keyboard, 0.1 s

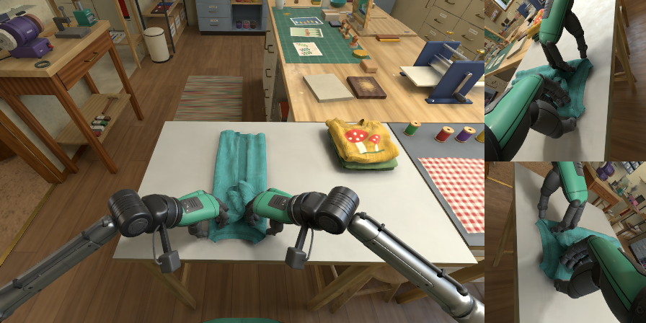R 48 511 245, -8 100 6, -81 -10 57, 28, tips 15 26 125, 21 68 125, 4 68 125, -12 69 122, -28 71 109. L -73 511 239, 9 99 6, -82 11 -56, 28, tips 15 -25 124, 21 -68 125, 4 -68 125, -13 -69 122, -27 -71 109. Base. Head 0 46. Camera 1389, 0 75 66, 100 0 0

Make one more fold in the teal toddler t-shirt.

R> x10 thumb 0 2 0 index 0 -2 0 middle 0 -2 0 ring 0 -2 0 little 0 -2 0 L> d1 w1 x8 thumb 0 -1 0 index 0 2 0 middle 0 2 0 ring 0 2 0 little 0 2 0
